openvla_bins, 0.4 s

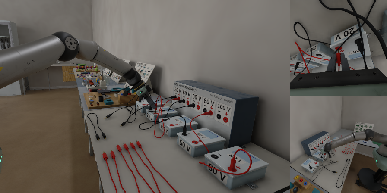R 47 51 935, 59 80 14, 8 -22 97, 13. Base. Camera 375, 3 -97 -25

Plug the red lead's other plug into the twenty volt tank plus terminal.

128 135 130 128 128 128 0 128 128 128
